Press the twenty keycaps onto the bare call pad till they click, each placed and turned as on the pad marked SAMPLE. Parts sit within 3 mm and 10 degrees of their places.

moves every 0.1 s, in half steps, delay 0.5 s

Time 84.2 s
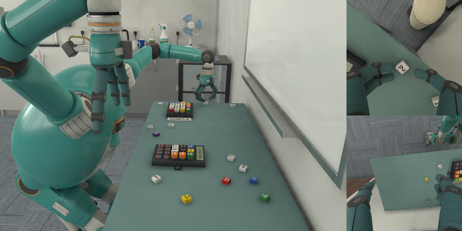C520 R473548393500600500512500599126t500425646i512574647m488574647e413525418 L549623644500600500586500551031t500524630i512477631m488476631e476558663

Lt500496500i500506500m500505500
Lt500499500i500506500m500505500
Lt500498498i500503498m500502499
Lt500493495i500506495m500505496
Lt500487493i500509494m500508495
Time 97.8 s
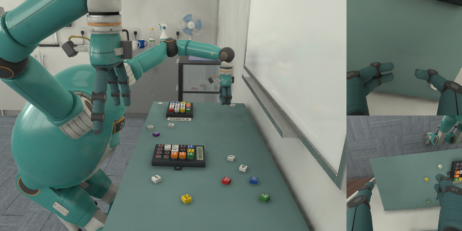C520 R473548393500600500512500599126t500425646i512574647m488574647e412525418 L569614613500600499490501599039t500529629i512473631m488473631e500552645

L512528518
L505516503
L502508498
hold
hold
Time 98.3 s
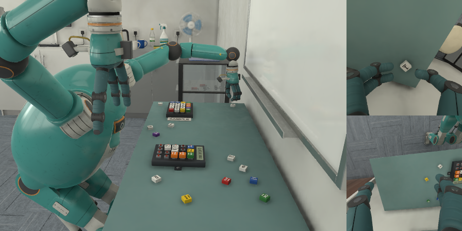C520 R473548393500600500512500599126t500425646i512574647m488574647e412525418 L582619635509600499475503597039t500529629i512473631m488473631e502556644

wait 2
L502510500t500495500i500505500m500505500
L502520500
L502520500i500505500m500505500
L500514500t500498500i500505500m500505500
L500508500t500498500i500505500m500505500
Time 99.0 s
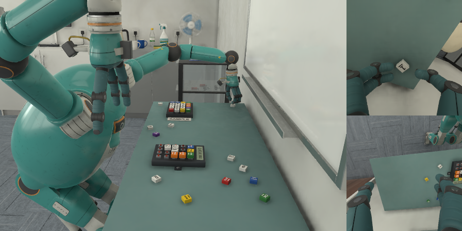C520 R473548393500600500512500599126t500425646i512574647m488574647e412525418 L582621636510600500475503597039t500529629i512473631m488473631e502557645

Lt500498500i500505500m500505500
Lt500497500i500505500m500505500
Lt500496500i500505500m500505500
Lt500496500i500505500m500505500
Lt500501500i500502500m500501500
